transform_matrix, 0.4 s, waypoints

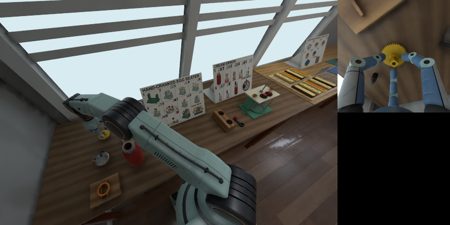R 547 406 44, -1 0 -100, -58 81 0, 41, tips 0 -29 146, 25 14 147, -25 14 147. Base. Head -25 50. Camera 38 177 666, 58 -27 -76, -42 -91 0
matrix: -0.812 -0.583 -0.005 0.547 -0.583 0.812 -0.003 0.406 0.006 0.001 -1.000 0.044; gripper: 0.041; thumb: 0.000 -0.029 0.146; index: 0.025 0.014 0.147; middle: -0.025 0.014 0.147
base: 0.000 0.000 0.000
head: -0.437 0.871

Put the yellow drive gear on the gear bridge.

matrix: -0.812 -0.583 -0.005 0.547 -0.583 0.812 -0.003 0.406 0.005 0.001 -1.000 0.030; gripper: 0.042; thumb: 0.000 -0.029 0.147; index: 0.024 0.014 0.146
head: -0.435 0.872
